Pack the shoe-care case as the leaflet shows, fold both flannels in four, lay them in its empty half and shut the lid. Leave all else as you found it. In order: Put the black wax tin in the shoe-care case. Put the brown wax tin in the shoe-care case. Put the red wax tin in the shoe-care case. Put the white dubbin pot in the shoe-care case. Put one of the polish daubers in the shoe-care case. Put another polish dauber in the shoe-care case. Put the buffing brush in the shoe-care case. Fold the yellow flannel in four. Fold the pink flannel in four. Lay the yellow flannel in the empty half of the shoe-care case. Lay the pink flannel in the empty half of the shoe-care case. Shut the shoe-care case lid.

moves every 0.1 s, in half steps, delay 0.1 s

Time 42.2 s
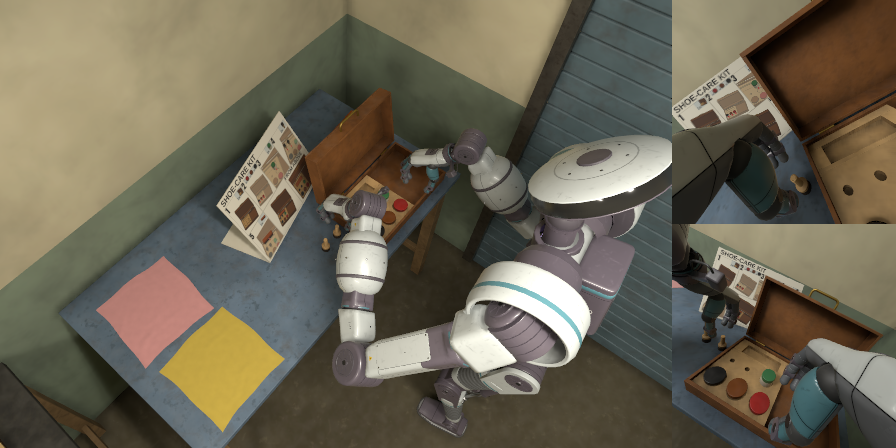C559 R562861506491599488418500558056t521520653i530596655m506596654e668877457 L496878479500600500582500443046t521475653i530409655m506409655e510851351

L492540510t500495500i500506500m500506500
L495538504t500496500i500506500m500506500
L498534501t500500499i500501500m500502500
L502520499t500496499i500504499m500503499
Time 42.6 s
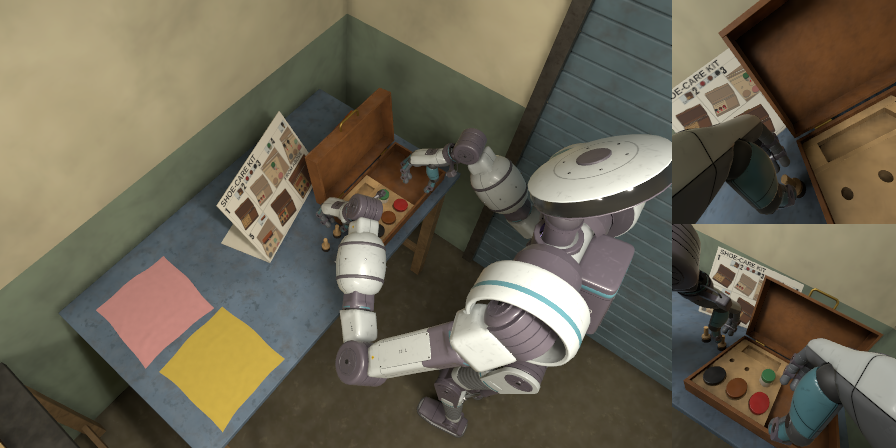C559 R562861506492599488418500558056t521520653i530596655m506596654e668877457 L495887481500600500582500443029t521467653i530418655m506418655e512853352

Lt500498500i500502500
L501500502t500499500i500502500
L500502500t500497499i500503499m500502499
Lt500501500i501500500m500499500
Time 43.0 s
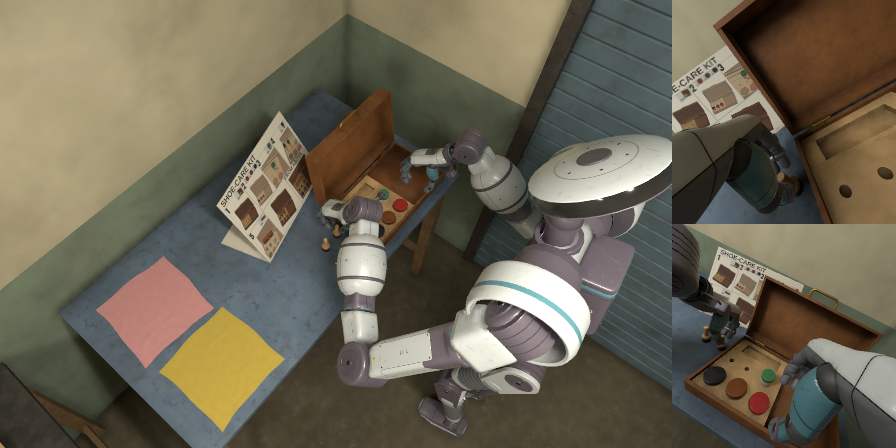C559 R562861507491599488418500558056t521520653i530596655m506596654e668877457 L495888481500600500582500443025t521465653i530420655m506420654e513853352

Lt500500501i500499500m500499500
Rt500503500i500496500m500497500 Lt500499501i500502501m500502501
Rt500505500i500495500m500495500 Lt500496500i500504500m500504500
Ri500495500 Lt500494500m500504500
Rt500504500i500495500m500495500 Lt500495500i500505500m500505500
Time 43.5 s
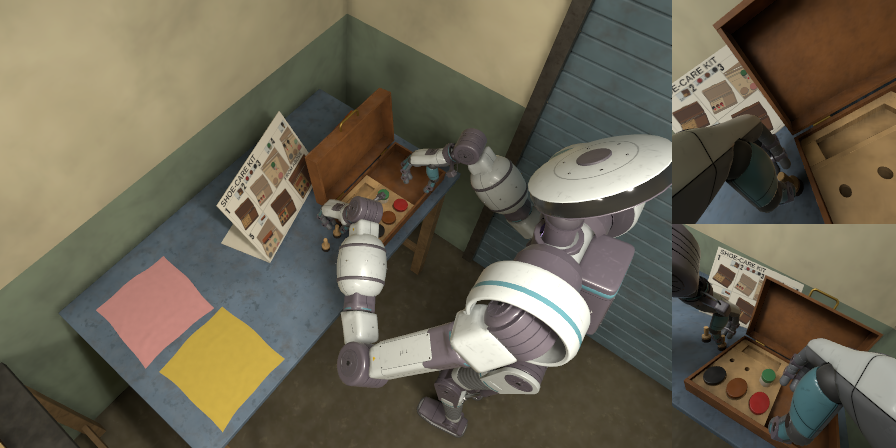C559 R562862506491599488418500558051t521522653i530593655m506594654e668877457 L495888481500600500582500443021t522463653i530423655m506422654e513853352

Rt500499500i500499500m500500501 Lt500496500i500504500m500504500
Rt500504500i500497500m500499500 Lt500496500i500505500m500505500
Rt500501500i500499500m500499500 Lt500496500i500505500m500505500
Ri500499500 Lt500496500i500505500m500505500
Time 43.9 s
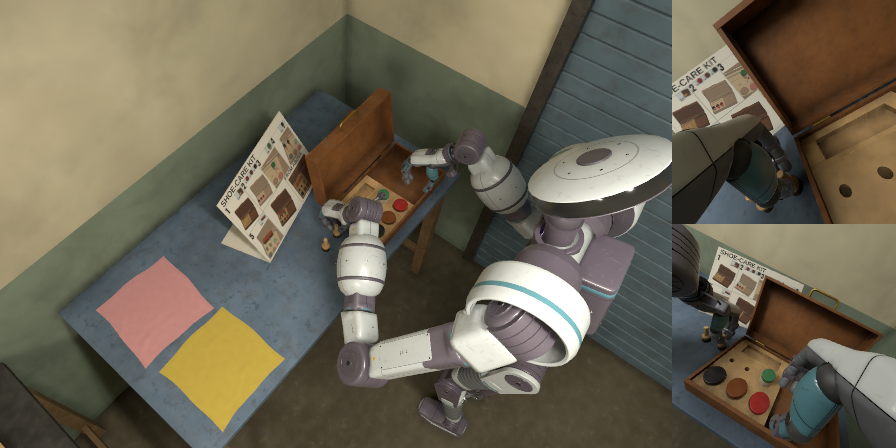C559 R562862506491599488418500558045t521525653i530589655m506591655e668877457 L495888481500600500582500443011t522458653i530427655m506426654e513853352

Rt500504499i500497499m500497499 Lt500495500i500505500m500505500
Rt500501500i500501500m500499500 Lt500498499i500501499m500500499
Rt500501500i500501500 Lt500494498i500502499m500500499
Lt500491497i500504498m500501499
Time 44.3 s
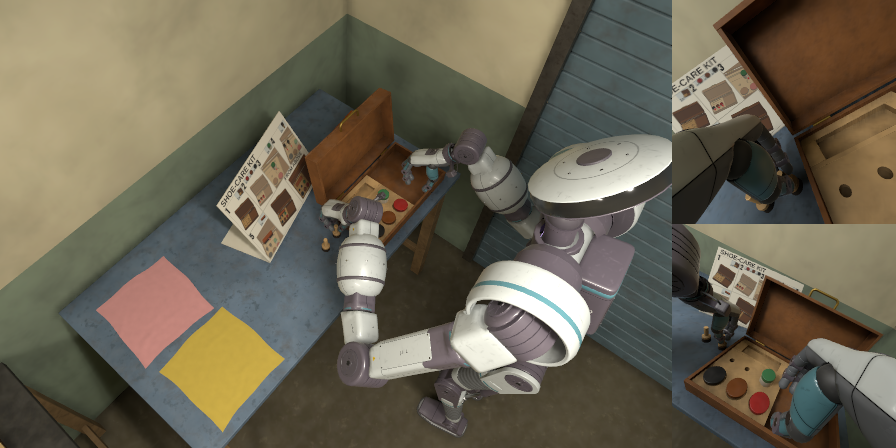C559 R562862506491599488418500558039t521528653i530587654m506588654e668877457 L495888481500600500582500443004t522456654i530432655m506431655e513853352

R495498498498500501500 L499484498502500499500t500491497i500505498m500503499
R486496493494502501500 L495456494505498496500i499506498m500504498e485488491
R469494485486504504500 L490442487511498491500t501492498m500505498
R453494478478506505500e464500517 L485454481519496483500
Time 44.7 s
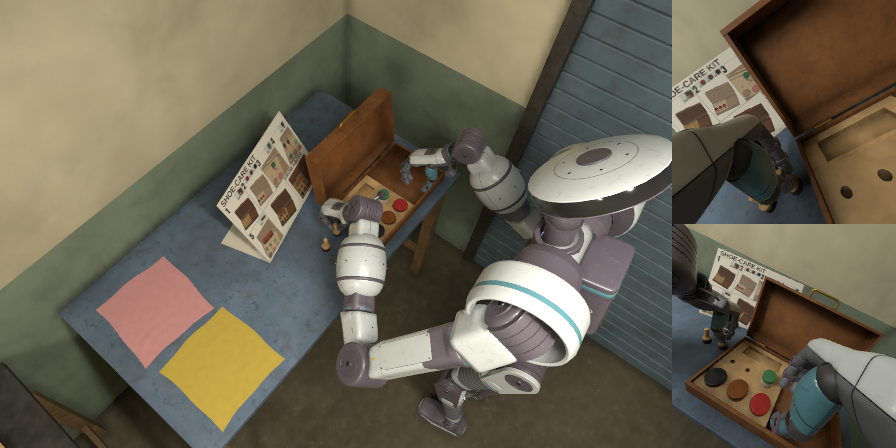C559 R561861506491599486419501558040t521528653i530588654m506589654e666877457 L495885480501600502583500444002t522453653i530432654m505429655e512852351

R440492470474506505500e462498528 L486476478523496479500
R438488469472508506500e464496536 L485484482524494476500
R435488468470508507500e460496527 L486488484526494475500
R435490468468508508500e464496527 L487492482526494475500
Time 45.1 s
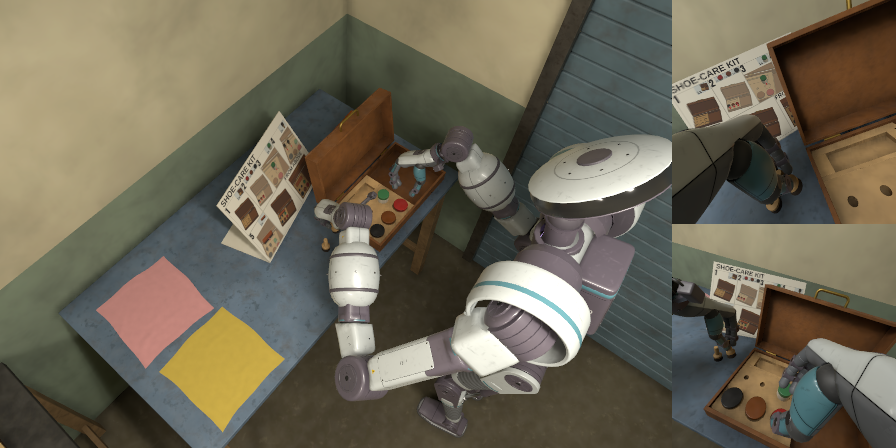C559 R549859499486594470421508561040t521528653i530588654m506589654e658877461 L492877477514597517584497446002t522453653i530433654m505430654e512852342

R432488467468508508500e463496519 L485490481529494476500
R434490466468510508500e470496520 L486494478529494476500
R432488467469510510500e466496513 L482492475529492476500
R434492466471508509500e473496514 L484496474527492477500
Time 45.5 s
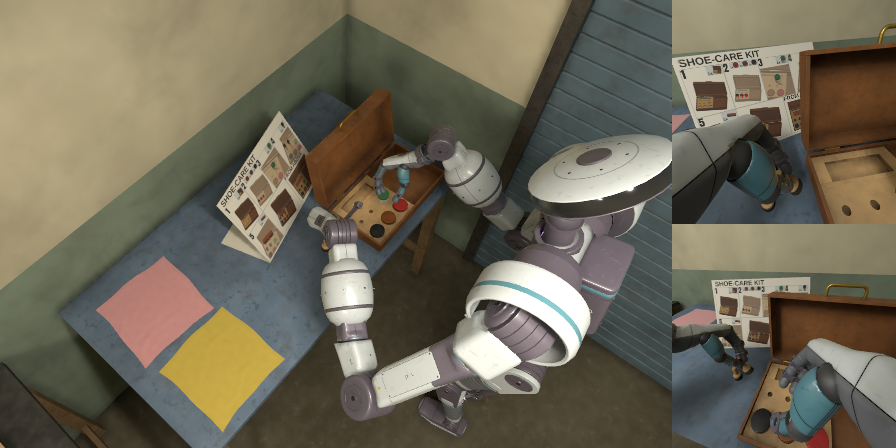C559 R535856492479584451425518563040t521528653i530588654m506589654e650876467 L490875474530588536585492448002t522453653i530433654m505430654e516854330

R434490466471508509500e471496509 L482492475527494477500
R435490468468508508500e474494512 L481490473528494474500
R434490466468510508500e473496503 L478490471528494474500
R434492466468510508500e478496505 L477490469527494477500
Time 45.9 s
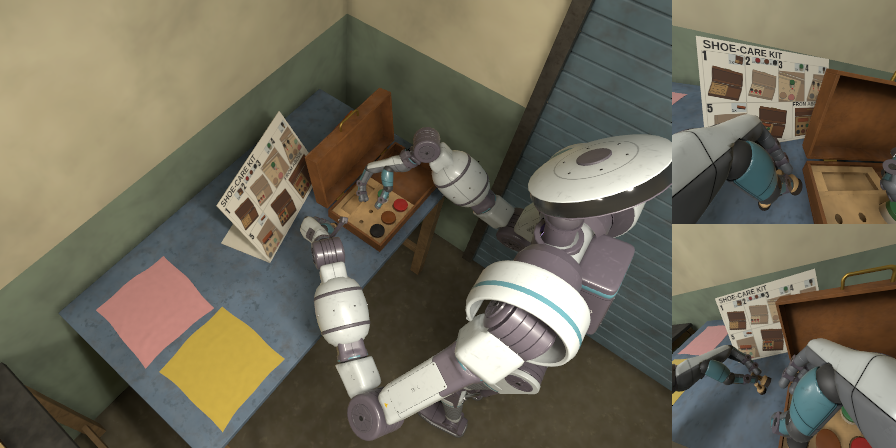C559 R520854484472570435427528562040t521528653i530588654m506589654e643875469 L487872470542573554586487451002t522453653i530433654m505430654e520856320

R435492464469510510500e476498500 L473484464527494477500
R436492465471510509500e478498505 L468478458529494476500
R433492464470510507500e476498500 L463474453528494474500
R433492464468508508500e477496502 L462472449526492475500
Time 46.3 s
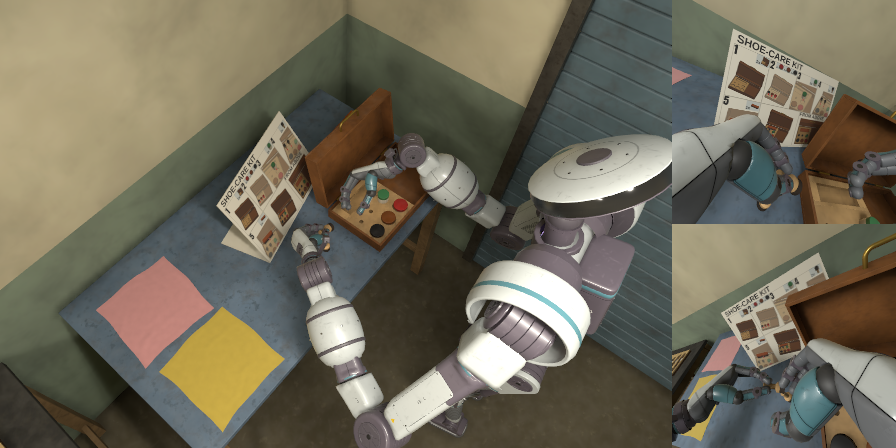C559 R506852476464553423430538560040t521528653i530588654m506589654e638874471 L482868463550553568585482451002t522453653i530433654m505430654e524855309

R433492464469508510500e483494510 L462470451527492477500
R435496464470510507500e484496509 L466478454527494477500
R435492464470510507500e479496503 L468472458529494476500
R435492464469510510500e480494505 L468470458528494474500
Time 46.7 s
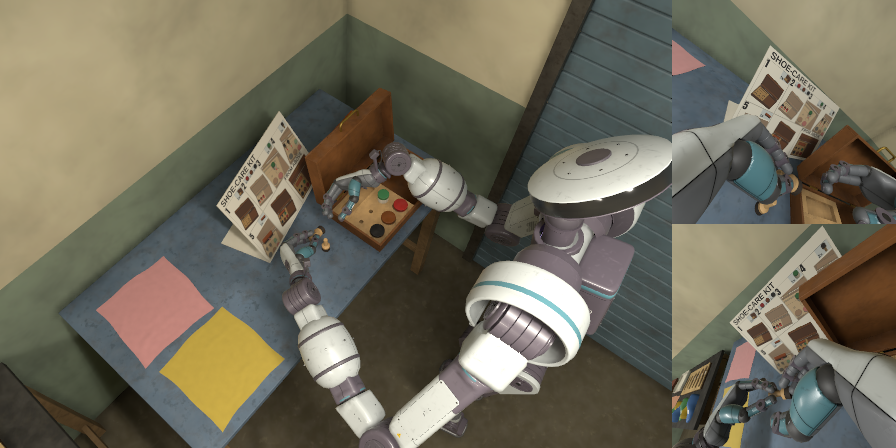C559 R492849468457533416431547554040t521528653i530588654m506589654e633873473 L474861453554530579584476452002t522453653i530433654m505430654e527853300

R442494469473510508500e487492515 L470472454528494474500t500492497m501504498
R456496476478508505500e486496508 L470466452529494476500
R470496483486504504500e488498499 L474466457525496478500
R480498489491504504500e494498501 L481474469520496482500
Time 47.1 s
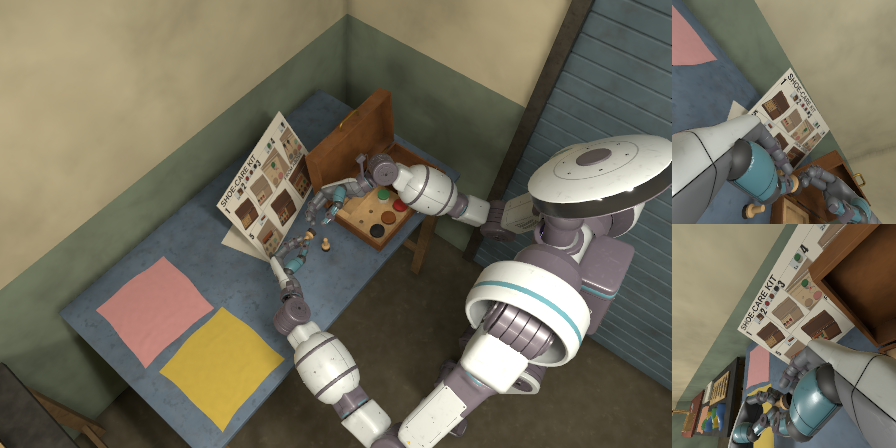C559 R479847461451514414431554548040t521528653i530588654m506589654e629871475 L467853444553504585582471450002t522453653i530433654m505430654e534856297

R487496495e498496505 L489482481515498489500
R497504497497502499500
L500498500
hold
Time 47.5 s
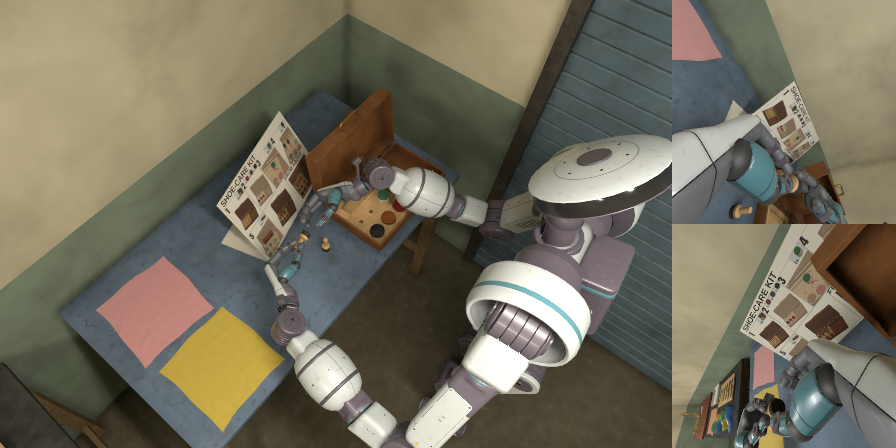C559 R476846460449510414431555547040t521528653i530588654m506589654e628871475 L465849439551490585580469448002t522454653i530433654m506430654e538859298

hold
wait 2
L501500502
hold
L501500502
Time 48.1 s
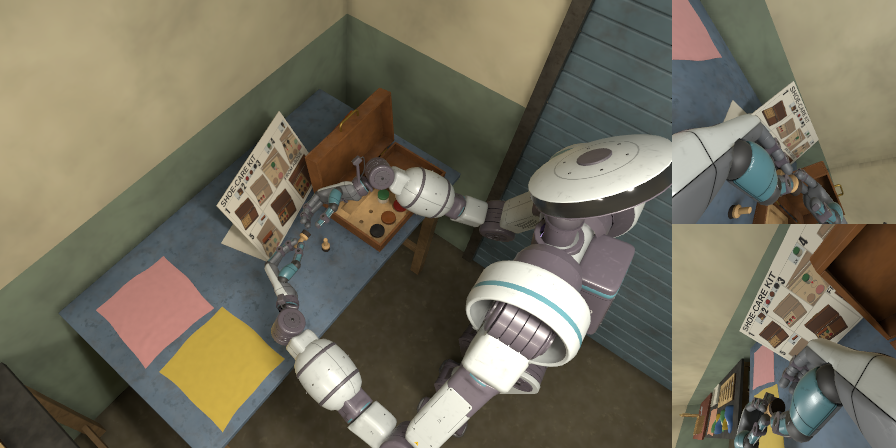C559 R477846460449510415432556547040t521528653i530588654m506589654e628871475 L465849440551490585580470448002t522454653i530433654m506430654e538859298

hold
hold
R492508482t500502500i500499500m500498500
R482514466t500501500i501500500m500499500e495500502
R479514459t500504500i500498500m500499500e494494516
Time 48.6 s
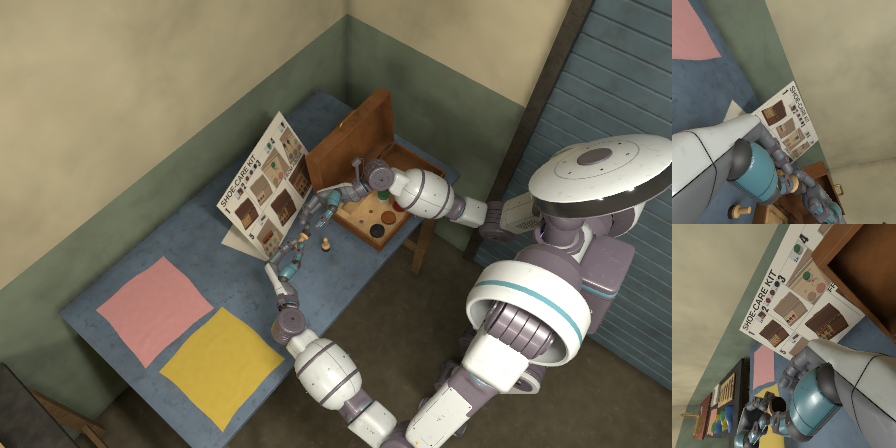C559 R476847457449510414432556547039t521529653i530588654m506588654e628871474 L465849440551490585580470448002t522454653i530433654m506430654e538859298

R481506467t500501500i500499500m500499500e492494512
R488502479i499500500
Rt500503500i500498500m500498500
Rt500501500i500499500
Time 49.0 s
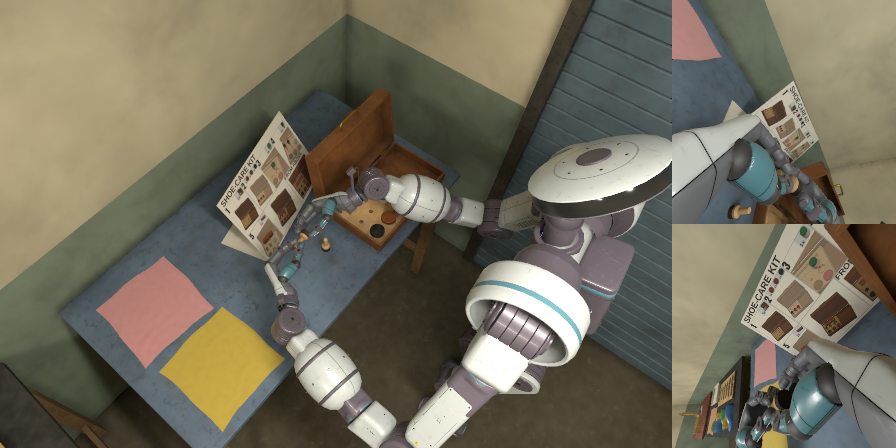C559 R472849452449510415432556547036t522530653i530587654m506587654e626870476 L465849440551490585580470448002t522454653i530433654m506430654e538859298

Rt500502500
Rt500499500i500499500
hold
Rt500503500i500497500m500497500
Rt500505500i500494500m500495500
Ri500491500m500495500
Rt500504500i500496500m500495500
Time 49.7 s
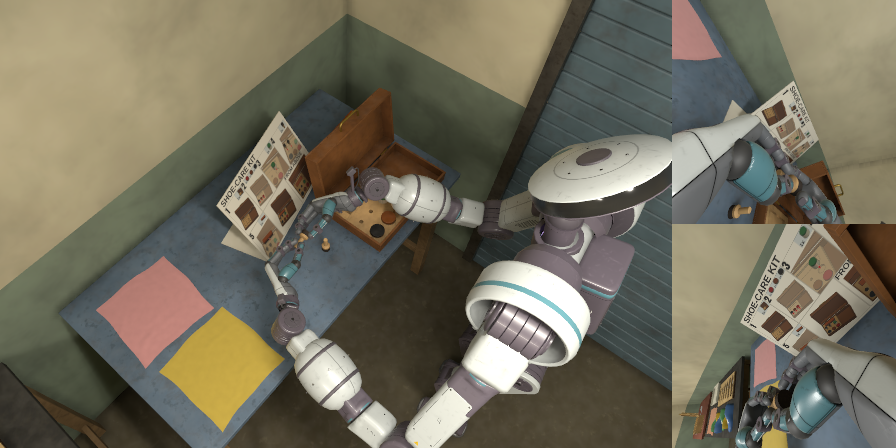C559 R472849452449510415432556547029t522534653i530583654m506583654e626870476 L465849440551490585580470448002t522454653i530433654m506430654e538859298

Rt500499500i500501500m500495500
Rt500502499i500498499m500500499
Rt500508498i500493498m500499499
Rt501515496i500489497m500498498
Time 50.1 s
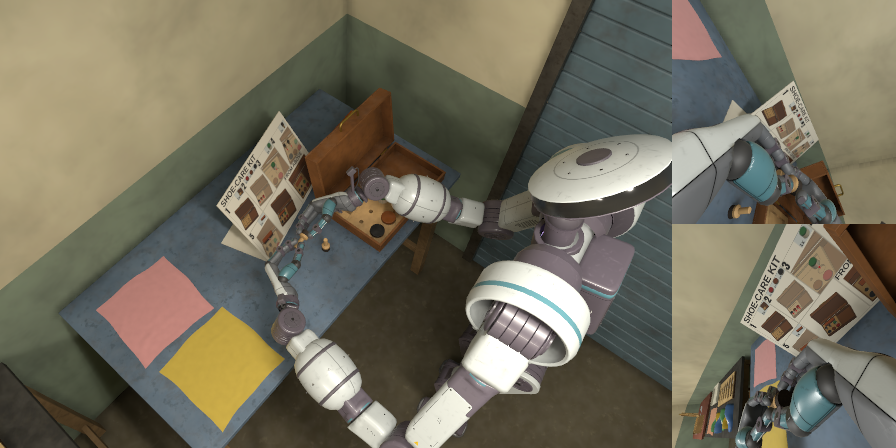C559 R472849452449510415432556547024t522535653i530580655m506578654e626870476 L465849440551490585580470448002t521454653i530433654m506430654e538859298

Rt501516496i500488497
Rm500497499
Lt499492498i500503499m501505498
hold
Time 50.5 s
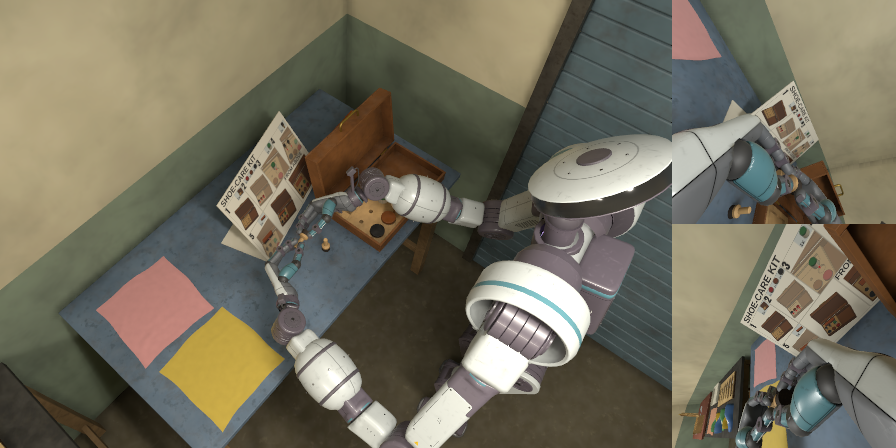C559 R472849452449510415432556547019t521538653i530579655m506577653e626870476 L465849440551490585580470448002t521454653i529433654m506430654e538859298

hold
Lt500496499i500502500m500503499
Lt500500499i499500500m499500500
Lt500501500i500499500
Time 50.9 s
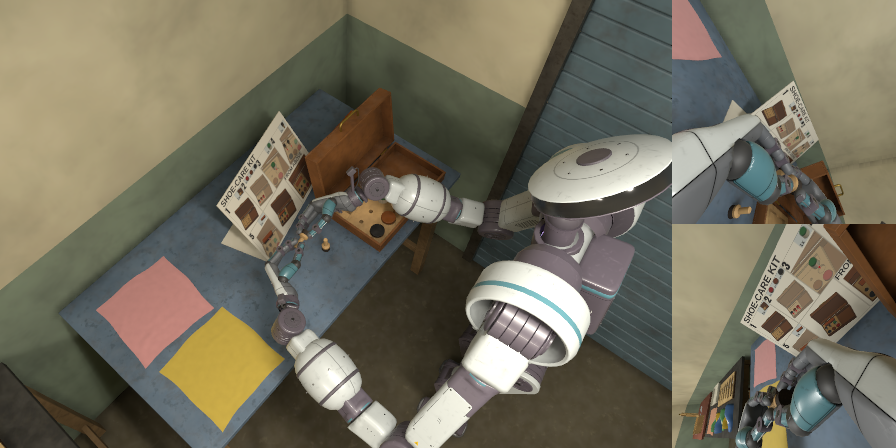C559 R472849452449510415432556547019t521538653i531579655m506577653e626870476 L465849440551490585580470448002t521454653i530433654m506430654e538859298

Lm500499500
Lt500501500i500498500m501499500
Rt503514496i499488496 Li500498500m501498500
Lt500505500i500494500m500494500
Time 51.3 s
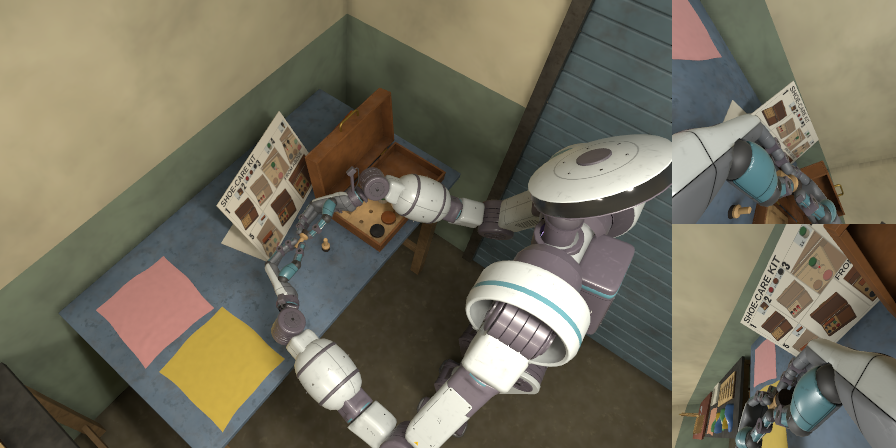C559 R472849452449510415432556547019t521538653i531579655m506577653e626870476 L465849440551490585580470448006t521456653i530432654m505429655e538859298

Lt500509500i500488500m500490500
Li500490500
Lt501504500m500496500
hold
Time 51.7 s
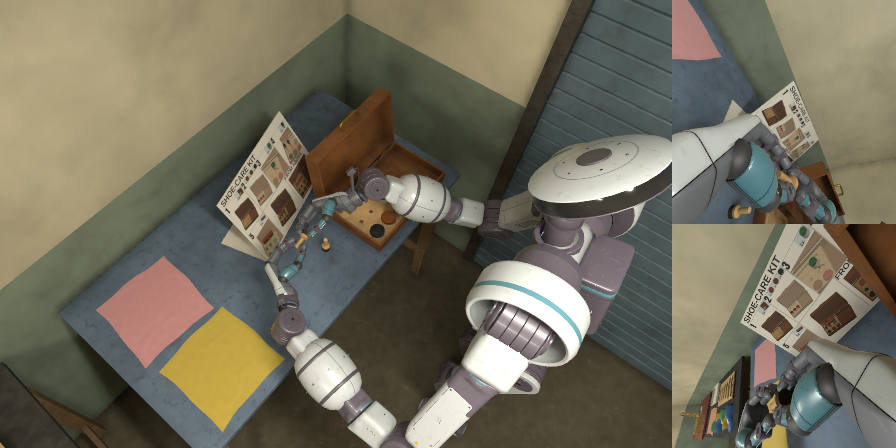C559 R472849452449510415432556547019t521539652i530579654m506577653e626870476 L465849440551490585580470448024t521464653i530421654m506419655e538859298

hold
L493502490
L482506471
L477512458
Rt504513496 L481520458
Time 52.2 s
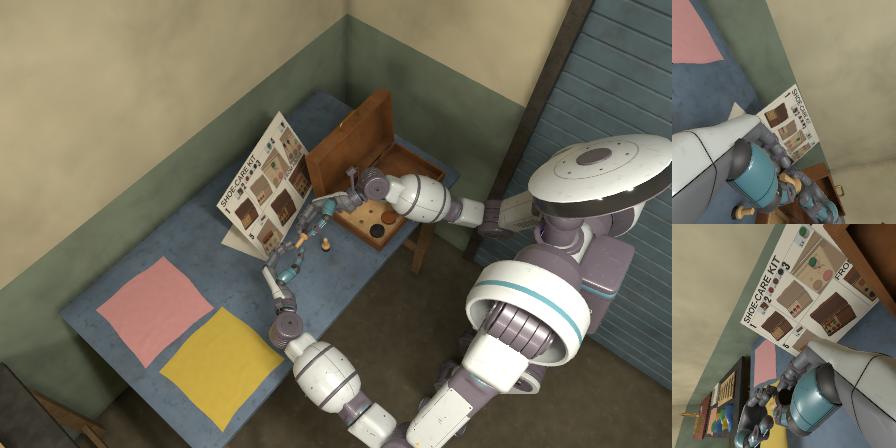C559 R472849452449510415432556547019t521539652i530579654m506577653e626870476 L462849436551490585580470448024t522464653i530420654m506419655e538859298

L489520470
hold
L499502498
hold
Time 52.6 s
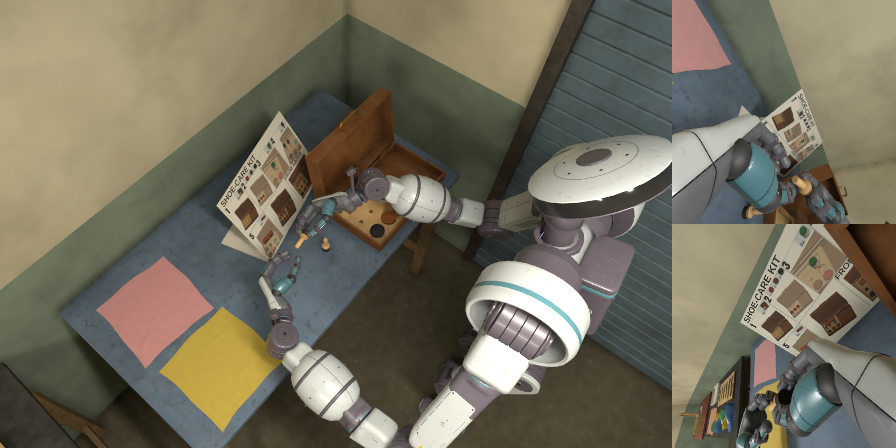C559 R472849452449510415432556547019t522538652i530579654m506577653e626870476 L460852431551490585580470448024t522464653i530420654m506419655e540859296

hold
hold
R509502509505498498500 L503502503497500503500
R520504520512496492500 L506504508493504508500
R534504535520492486500 L509506516488508517500
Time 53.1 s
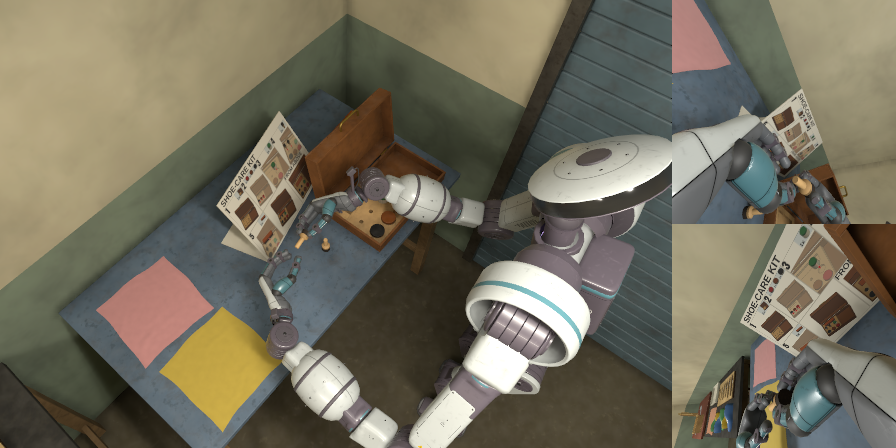C559 R473849452449511414432555548019t522538652i530579654m506577653e627870476 L461853431551491585580470448024t522464653i530420654m506419655e540859296

R541508543527490483500 L512510521482510523500
R546510549530490480500 L515512524479512527500
R547510547530490480500 L516512526478512530500
R547510547530488480500 L518512525478514530500
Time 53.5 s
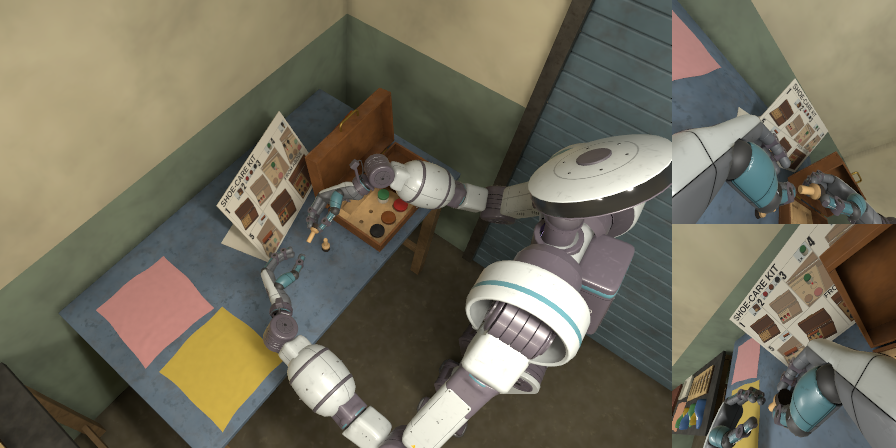C559 R481852460457532416435554554019t522538652i530579654m506577653e630865489 L463855435557509582581476446024t522464653i530420654m506419655e534855295

R546510547530488480500 L518514525478514530500
R546508547530488480500t501513497i499487496 L516512526478512530500
R545510546530488480500 L516512526478512530500
R547510545530488480500 L518512525478514530500
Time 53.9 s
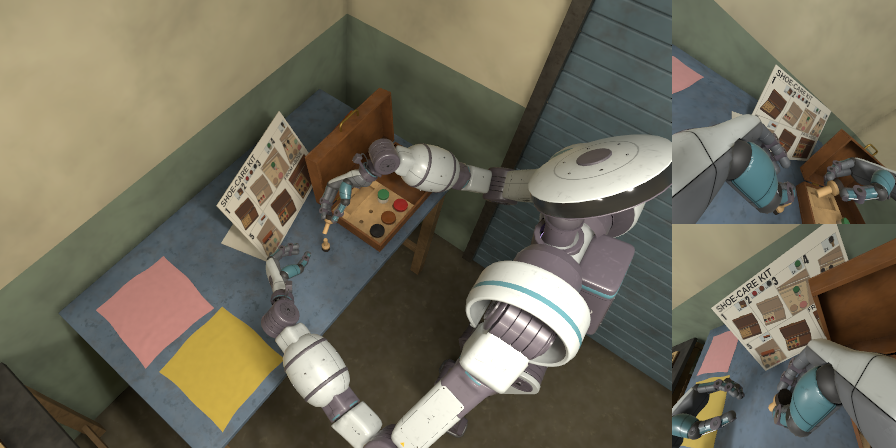C559 R492855471469555422439551560019t522538652i530579654m506577653e632857502 L467859440560533573580484441024t522464653i530420654m506419655e526850295

R547510545530488480500 L519512527478514530500
R545512546532490479500 L519512527478514530500
R545512546530490480500 L519512527479512531500
R545512546530488480500 L521514528478512530500
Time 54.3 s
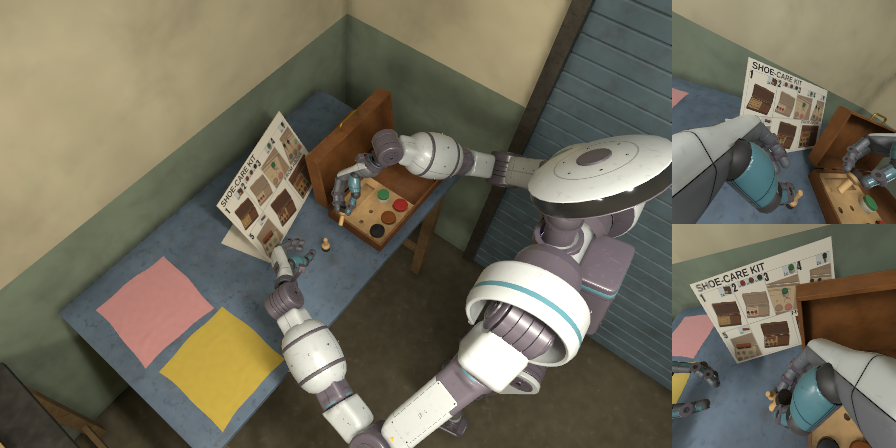C559 R501857479482572433440546565019t522538653i530579654m506577653e634849513 L470863444558554562577491436024t522464653i530420654m506419655e518845298

R546512543530488480500 L521514528478512530500
R542512540530490480500 L521514528478514530500
R538514535530490480500 L521514528480514529500
R528514529532488479500 L521514528480514529500
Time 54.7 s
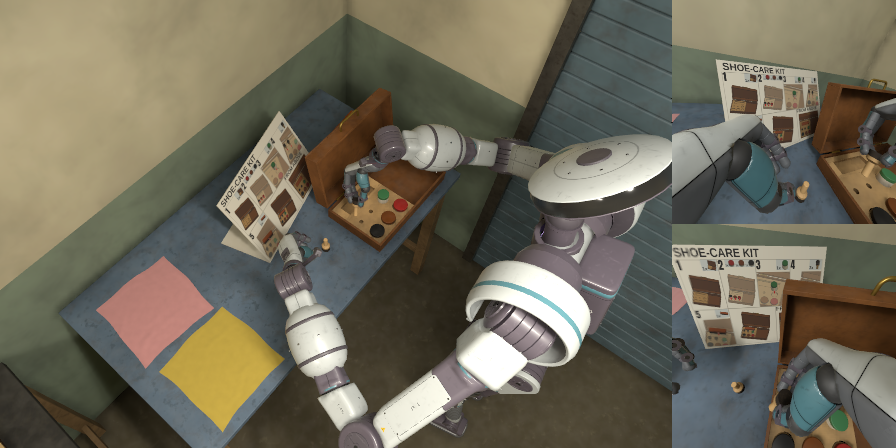C559 R512861491500588452442539571019t522538653i530579654m506577653e635841520 L475867450547576545571497430024t522464653i530420654m506419655e513843303

R523514522530488480500 L521514528478512530500
R527532525523492483500e501478517 L521514528478512530500
R533552533517496488500 L521516528478514530500
R528562527510496493500 L524516529478514530500
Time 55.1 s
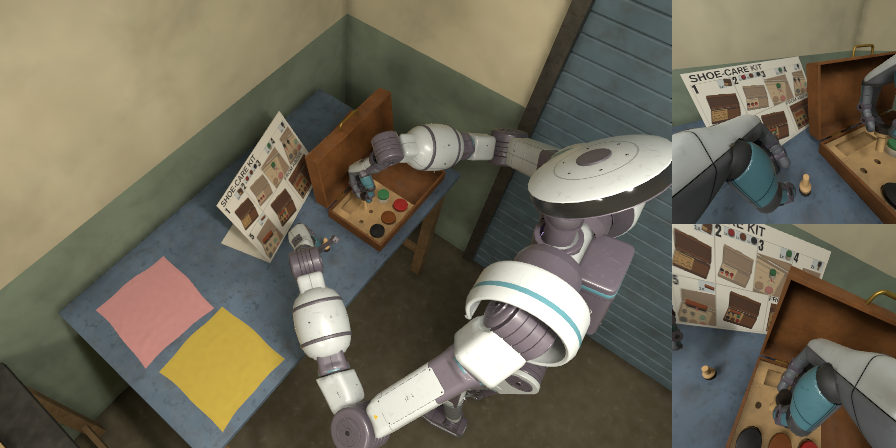C559 R518864496514594470441532574019t522538653i530579654m506577653e634836525 L478870454535589530565500424024t522464653i530420654m506419655e509843311

R515558513505498498500 L524516529478514530500
R503538503 L524516529478512530500
R500512500502500499500 L520516526480512529500
R499500498 L518514520484510523500
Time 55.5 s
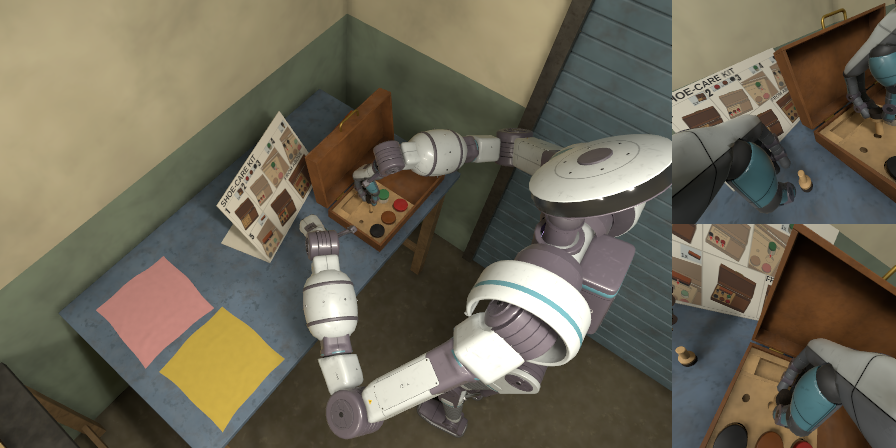C559 R523877501519595476441530575019t522538653i530579654m506577653e639837524 L482875460515598511556501417024t522464653i530420654m506419655e506843320

L513510514488508517500
L510506508492506510500
L507504506494504507500
L502502504
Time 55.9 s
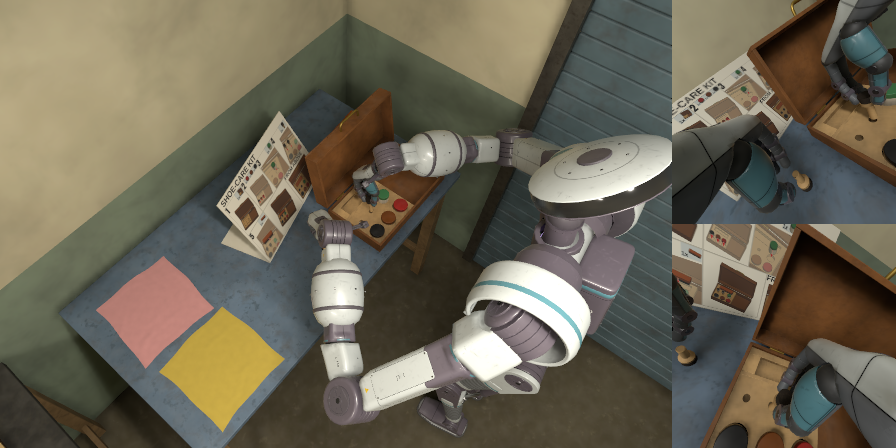C559 R523877501519595477441530575019t522538653i530579654m506577653e638837524 L485877463503600502551500414024t522464653i530420654m506419655e504844327

hold
hold
hold
R499508503
R497514503
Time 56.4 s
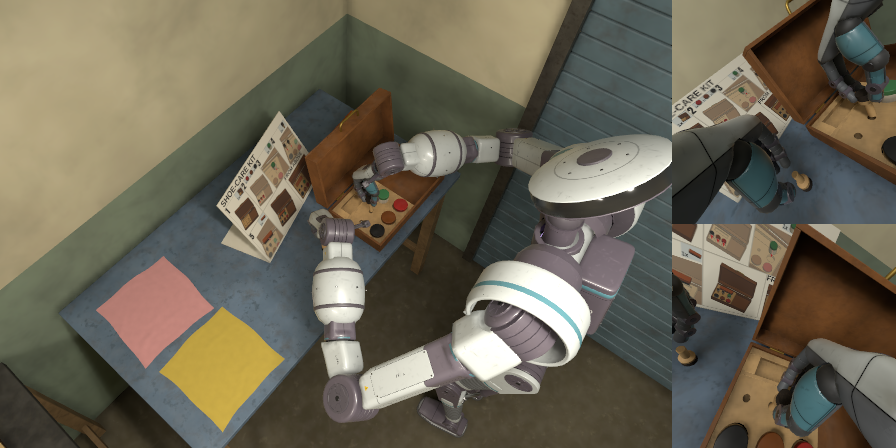C559 R523877501519595477441530575019t522538653i530579654m506577653e638837524 L485878463500600500550500414024t522464653i530420654m506419655e504844328

R497516503
R498512505
R498508505
R498506505501500502500
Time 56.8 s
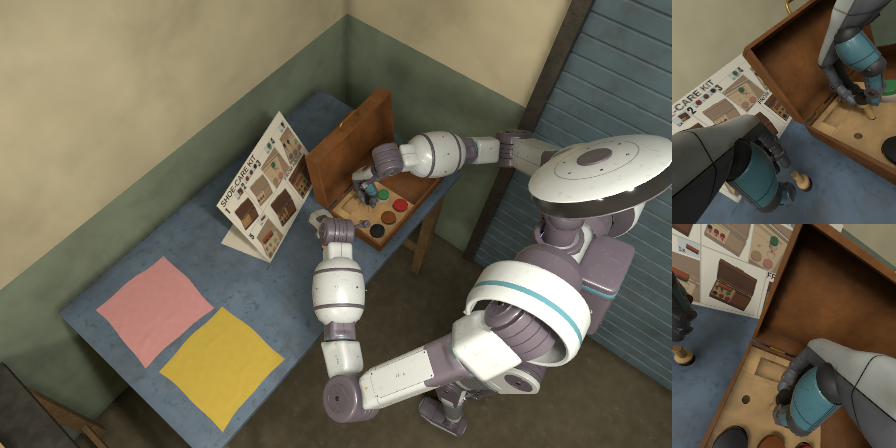C559 R523880502519595477441530575019t522538653i530579654m506577653e639838524 L485878463501600500550500414024t522464653i530420654m506419655e504844328

R498504501504500505500
R503502497510500508500t502511497i500490497
R509502487517500514500
R514502483523500518500
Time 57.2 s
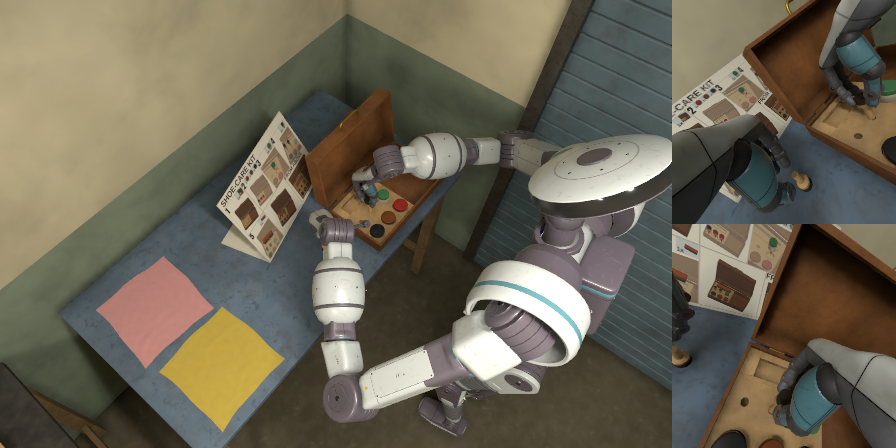C559 R522881502517596479441528576019t522538653i530578654m506577653e640838524 L485878463501600500550500414024t522464653i530420654m506419655e504844328

R514504483521500517500t502512497i499489497
R509502487517500512500e520502500
R506502493510500507500
R501502497t502513496i499488496
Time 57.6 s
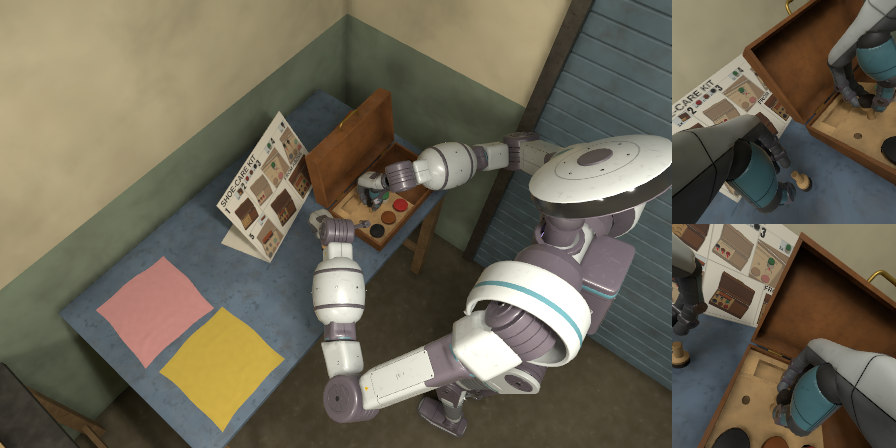C559 R524881500505600494438508578019t522538653i530578654m506577653e646839523 L485878463501600500550500414024t522464653i530420654m506419655e504844328

hold
hold
R500506500
R500510500
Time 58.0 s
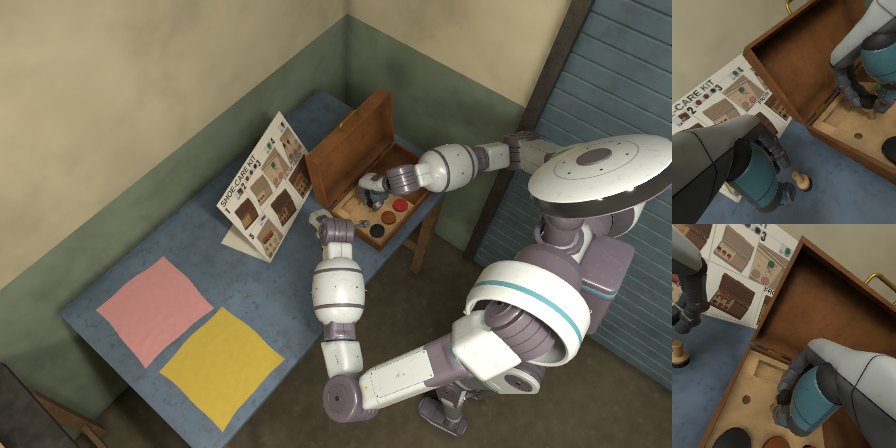C559 R524881500504600496438506578019t522538653i529578654m506577653e646839523 L485878463501600500550500414024t522464653i530420654m506419655e504844328

R502508499
hold
R500500500
hold
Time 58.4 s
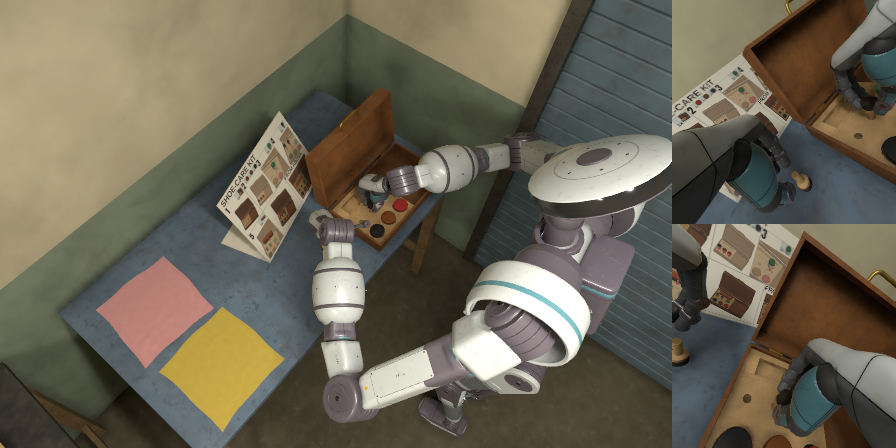C559 R525883500504600496438506578019t522538653i529578654m506577653e647840523 L485878463501600500550500414024t522464653i530420654m506419655e504844328

L501502502
L503514512
L504526523
L503534521
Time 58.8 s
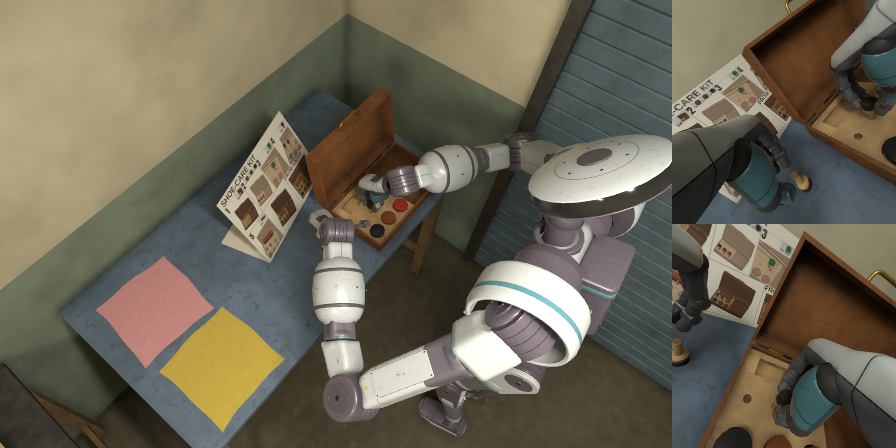C559 R524883500504600496438506578019t522538653i529578654m506577653e646840523 L485878464501600500550500414024t522464653i530420654m506419655e504844329

L501534513
L500534504
L500530500
L499520498
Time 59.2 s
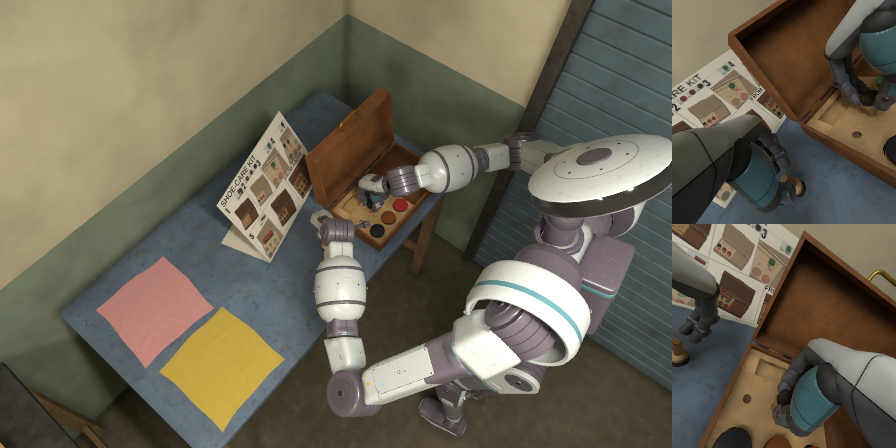C559 R524883500504600496438506578019t522538653i529578654m506577653e646840523 L486886467501600500550499414024t522464653i530420654m506419655e507847331

L502508499
hold
hold
Rt501510498i500492498 L500500500t500498500m500502500
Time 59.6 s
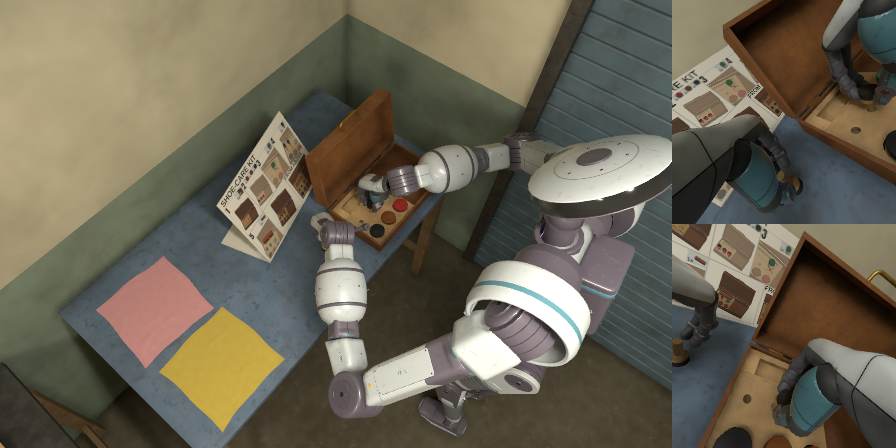C559 R524883500504600496438506578019t522538653i529578654m506577653e646840523 L486888467501600500550500414024t522464653i530420654m506419655e507848331

Rt500503499i500497499m500499500 Lt500495500i500504500m500505500
Rt500499500i500501500m500501500 Lm500505500
Lt500496500m500505500
Ri500501500m500502500 Lt500496500i500504500m500505500
